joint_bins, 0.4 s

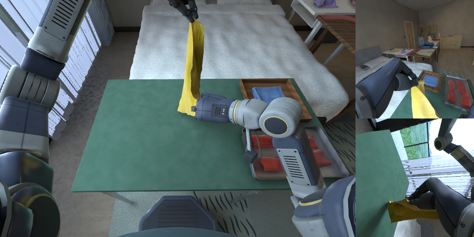R joints 69 32 -78 132 57 -72 -60, 382 -75 1041, 66 13 -74, -2 99 15, 0, tips 15 41 126, 24 47 125, 6 48 127, -10 43 56, -22 42 51. L joints 22 84 -49 71 102 -68 6, 524 -39 1267, -18 -61 -77, -67 65 -36, 0, tips 11 -44 125, 17 -52 126, 6 -45 63, -10 -43 56, -22 -42 51. Torso joints 609. Base. Head 0 57. Camera 72 0 1461, 56 0 -83, 0 -100 0

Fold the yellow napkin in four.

129 140 150 121 170 116 134 0 128 128 128 128 128 128 128 128 128 128 128 128 128 128 128 138 135 106 155 91 156 200 0 128 128 128 128 128 128 128 128 128 128 128 128 128 128 128 127 128 128 128 128 128
